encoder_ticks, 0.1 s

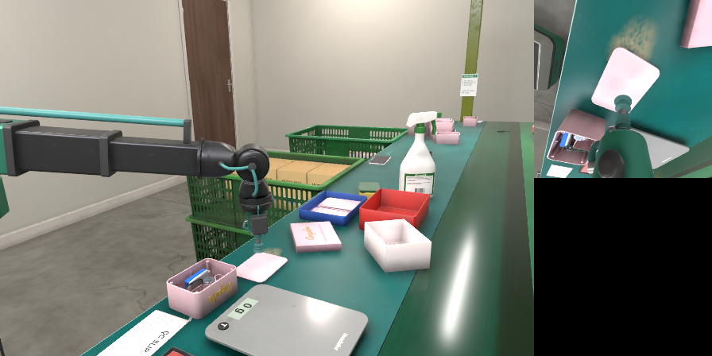R joints -33 83 148 148 0 -82 81, 699 423 41, 2 1 -100, 74 68 2, 40. Torso joints 575. Camera 1119 -194 407, -52 81 -27, 85 52 -4
1671,2996,148,148,2047,1114,2965,40,575

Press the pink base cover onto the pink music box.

1672,2991,151,151,2046,1105,2964,40,575
